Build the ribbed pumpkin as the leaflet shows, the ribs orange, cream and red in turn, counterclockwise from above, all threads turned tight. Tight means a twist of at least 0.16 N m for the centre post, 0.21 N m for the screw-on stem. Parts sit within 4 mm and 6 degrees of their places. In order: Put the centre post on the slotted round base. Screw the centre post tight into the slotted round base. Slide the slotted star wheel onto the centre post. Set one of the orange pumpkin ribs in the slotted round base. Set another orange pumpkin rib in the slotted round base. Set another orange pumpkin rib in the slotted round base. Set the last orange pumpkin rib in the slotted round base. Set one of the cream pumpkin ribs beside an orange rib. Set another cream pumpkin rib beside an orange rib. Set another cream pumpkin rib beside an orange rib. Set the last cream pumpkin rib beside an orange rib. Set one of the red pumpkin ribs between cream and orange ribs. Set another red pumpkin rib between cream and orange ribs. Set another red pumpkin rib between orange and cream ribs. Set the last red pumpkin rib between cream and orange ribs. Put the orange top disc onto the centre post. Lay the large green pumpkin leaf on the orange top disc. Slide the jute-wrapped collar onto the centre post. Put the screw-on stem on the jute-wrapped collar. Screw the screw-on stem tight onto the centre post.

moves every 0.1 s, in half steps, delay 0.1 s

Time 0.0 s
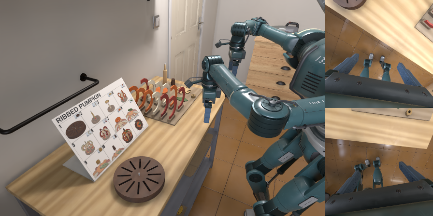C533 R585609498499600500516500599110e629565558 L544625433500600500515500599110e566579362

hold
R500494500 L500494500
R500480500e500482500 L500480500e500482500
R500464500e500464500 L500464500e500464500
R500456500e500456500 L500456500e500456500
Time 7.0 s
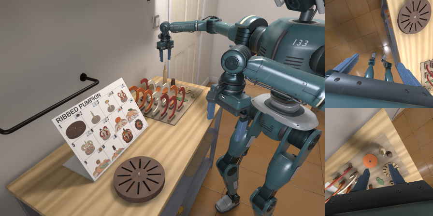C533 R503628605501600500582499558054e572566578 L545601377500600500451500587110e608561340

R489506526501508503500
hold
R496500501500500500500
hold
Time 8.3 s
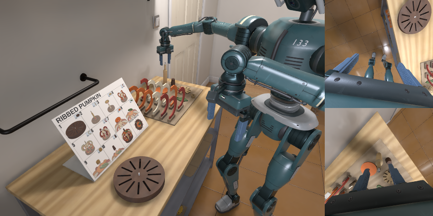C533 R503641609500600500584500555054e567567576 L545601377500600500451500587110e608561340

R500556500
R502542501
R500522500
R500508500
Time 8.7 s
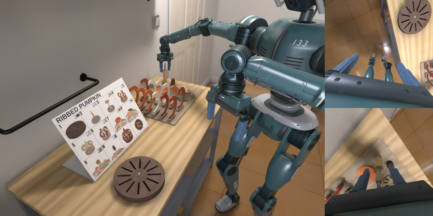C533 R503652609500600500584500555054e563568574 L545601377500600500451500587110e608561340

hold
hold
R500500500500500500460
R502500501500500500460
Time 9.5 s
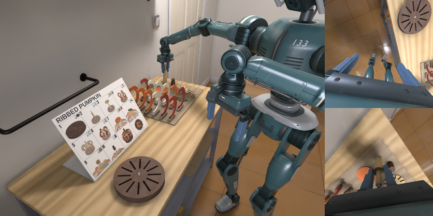C533 R503652609500600500584500555027e562568574 L545601377500600500451500587110e608561340

hold
hold
R500482500
R498462499
R500438500
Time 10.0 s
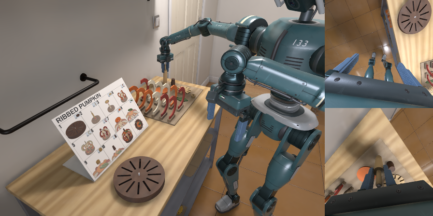C533 R503650609500600500584500555027e565568575 L545601377500600500451500587110e608561340

R500416500
R500396500
R500384500
R500380500
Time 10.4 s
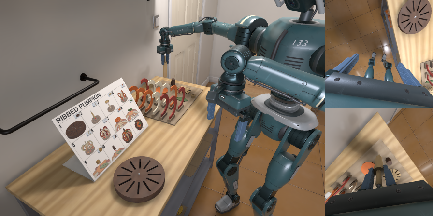C533 R503631609500600500584500555027e571566577 L545601377500600500451500587110e608561340

R500386500
R500414500
R500444500
R498474499
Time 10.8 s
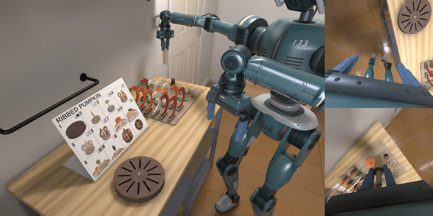C533 R503609609500600500584500554027e570563577 L545601377500600500451500587110e608561340

hold
hold
R501500498
hold
hold
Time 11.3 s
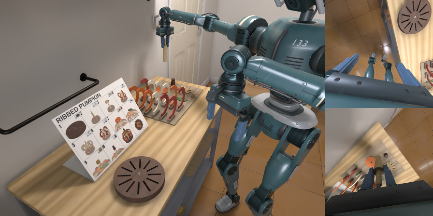C533 R503607609500600500584500555027e570563577 L545601377500600500451500587110e608561340

B501501500
B506504500
B515510500
B527517500
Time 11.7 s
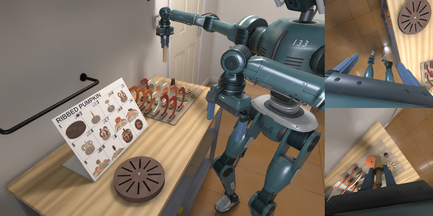C533 R502608607500600499584501555027e569563574 L544600375500600500451500587110e607561337

B538524500
B546529500
B550532501
B552533501
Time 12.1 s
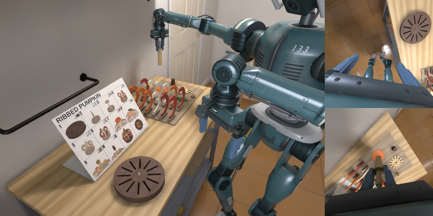C533 R491607587500600500584500555027e558563555 L533601355500600500451500587110e597561318

R500500500 B552533500
B549531500
B543528500
B534522500
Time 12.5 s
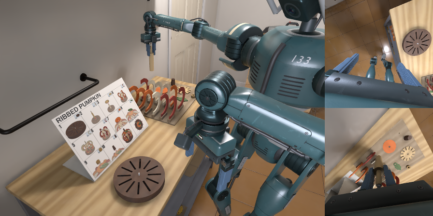C533 R479607564500600500584500555027e546563532 L521601332500600500451500587110e585561296

B524516500
B514509500
hold
hold
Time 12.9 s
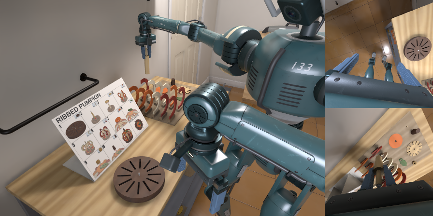C533 R475607556500600500584500555027e542563524 L517601324500600500451500587110e581561288

hold
hold
hold
hold
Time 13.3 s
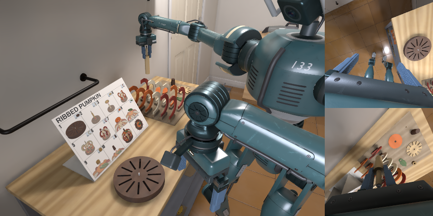C533 R475607557500600500584500555027e542563525 L518601325500600500451500587110e581561288

hold
R501480496500498500500
R500460487500496500500
R500462458500486500500
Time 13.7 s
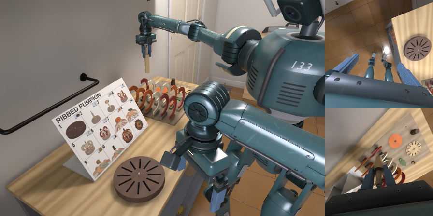C533 R476603556500600500583500556027e542563525 L517601325500600500451500587110e581561288

R499478425500474500500
R501502398500464500500
R501524381500458500500e526508510
R501534375498454499500e518510504 Le501504498
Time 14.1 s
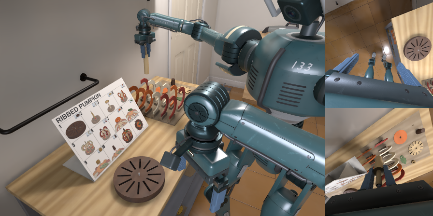C533 R475603536500600501567500574027e548563527 L518601325500600500451500587110e581561288

R501536373498454499500e504508501
R500534372498454499500
R501536373498456499500
R500534370498456499500
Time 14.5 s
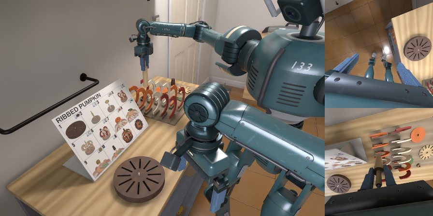C533 R475610509500600500538500592027e547564526 L518601325500600500451500587110e581561288

R501534373498454499500
R501534375498454499500
R501534375498456499500
R501534375500456500500
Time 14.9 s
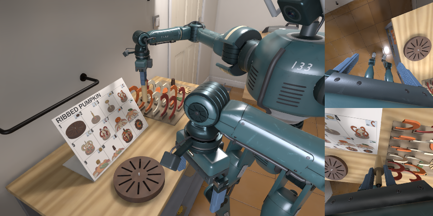C533 R475618481500600500505500600027e537563523 L517601325500600500451500587110e581561288

R501534375500456500500
R501532375498456499500
R500532377498456499500
R500532377500456500500e419504437
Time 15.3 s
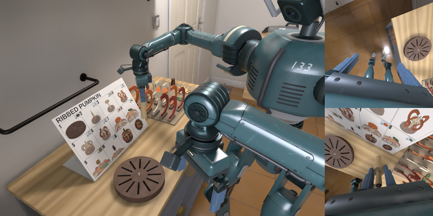C533 R474625454500600500472500596027e521564513 L517601325500600500451500587110e581561288

R500532377500456500500e420502426
R498532376497456501500e426508418
R500532377497456501500e432514412
R501532375498456499500e436514400
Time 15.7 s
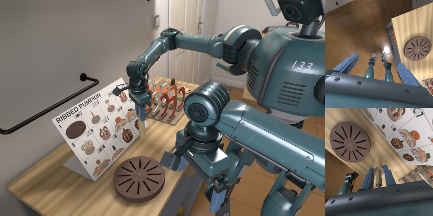C533 R474632427500600500442500582027e504566495 L517601325500600500451500587110e581561288

R500532377500456500500e443514392
R500532377499456502500e454518392
R500532383497458501500e465516396
R500524411498468499500e479516418
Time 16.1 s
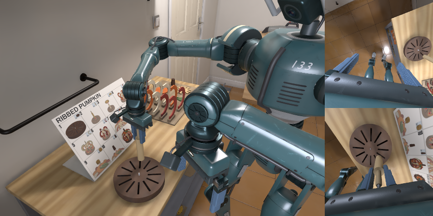C533 R474639401500600500419500559027e494570471 L517601325500600500451500587110e581561288

R500512441500478500500e489510443
R499506472
hold
hold
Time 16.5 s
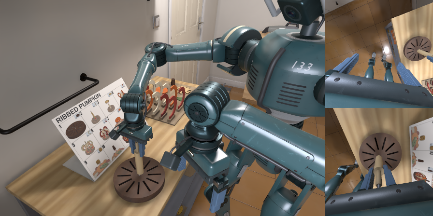C533 R474641392500600501414500550027e492571463 L517601325500600500451500587110e581561288

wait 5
R500500500
R497504501499498502500
R495506502
R496508505
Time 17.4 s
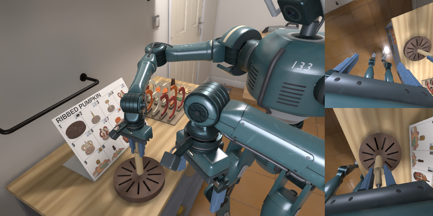C533 R474642393499600500413499550027e492571464 L517601325500600500451500587110e581561288

R496508505502502501500
R497510503
R498512499
R500512500
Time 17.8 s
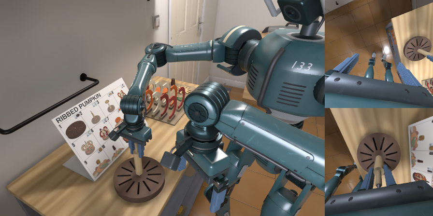C533 R473644394499600501414499550027e492572463 L517601325500600500451500587110e581561288

R500510500
R500510500
R500510500
R500506500
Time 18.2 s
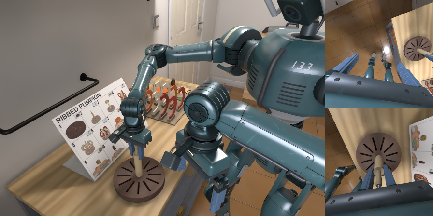C533 R473646394499600501414499550027e492573463 L518601325500600500451500587110e581561288

R500500500
hold
hold
hold
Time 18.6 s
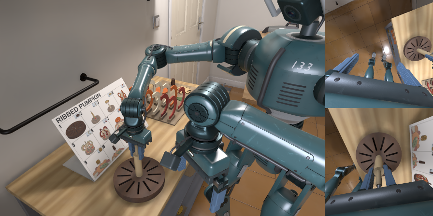C533 R473646394499600501414499550027e492573463 L518601325500600500451500587110e581561288

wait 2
R500500500499546502500
R500500500499590502500
R500500500498608499500
R500500500500608500500
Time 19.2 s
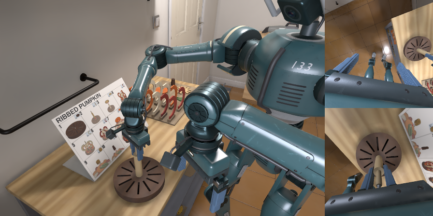C533 R473646393499600501451499587027e493574464 L517601325500600500451500587110e581561288

R500500500499610502500
R499500502499610502500
R499500502500610500500
R499500502498610499500
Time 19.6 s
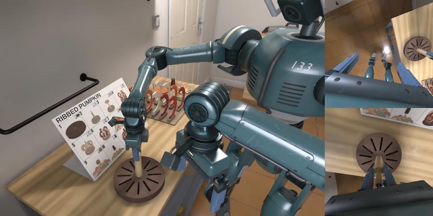C533 R473646393499600501529500596027e493576464 L517601325500600500451500587110e581561288

R499500502500610500500e500500500
R500500500500610500500
R500500500500610500500
R500500500500610500500
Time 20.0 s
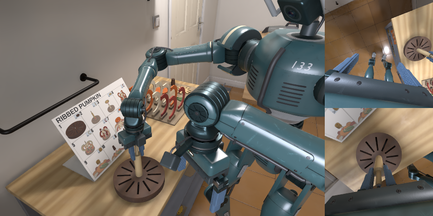C533 R473646393499600501590501544027e493577464 L517601325500600500451500587110e581561288

R502500501499610502500
R502500501499608502500
R500500500498608499500
R500500500498610499500
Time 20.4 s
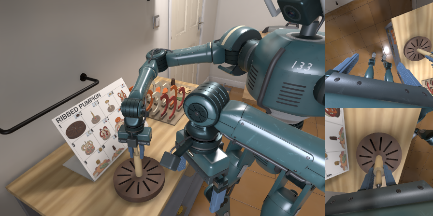C533 R473646394499600501594502465027e493578464 L517601325500600500451500587110e581561288

R502500501500610500500e500500500
R502500501500610500500
R502500501498610499500
R502500501498610499500
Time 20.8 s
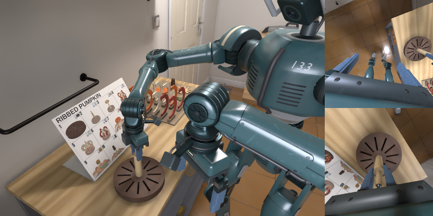C533 R473646394499600501538501408027e494579465 L517601325500600500451500587110e581561288

R503500499500608500500
R503500499500608500500
R501500498498610499500
R501500498498610499500
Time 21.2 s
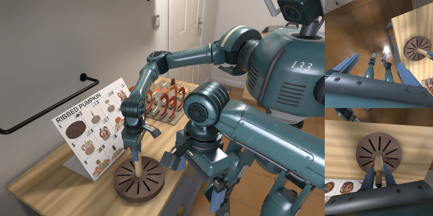C533 R473646394499600501459500409027e494582465 L517601325500600500451500587110e581561288

R501500498498610499500
R501500498497610501500
R501500498497610501500e501504503
R501500498498602499500
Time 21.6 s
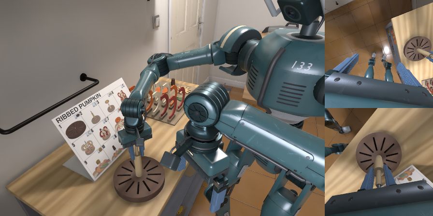C533 R473646394499600501406499467027e495583465 L517601325500600500451500587110e581561288

R501500498498564499500
hold
R501500498500504500500
hold
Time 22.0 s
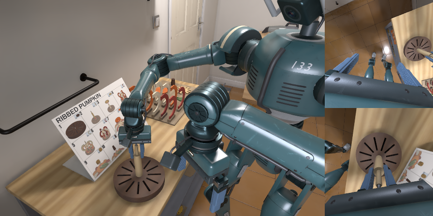C533 R473646394499600501400499495027e495584465 L517601325500600500451500587110e581561288

hold
R501500498500494500510
R501500498500482500500
R500500500500444500500
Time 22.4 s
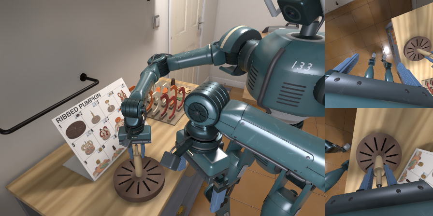C533 R473646393499600501401499490037e495584465 L518601325500600500451500587110e581561288

R499500502500406500500
R499500502500386500500
R500500500500382500500
R500500500500382500500
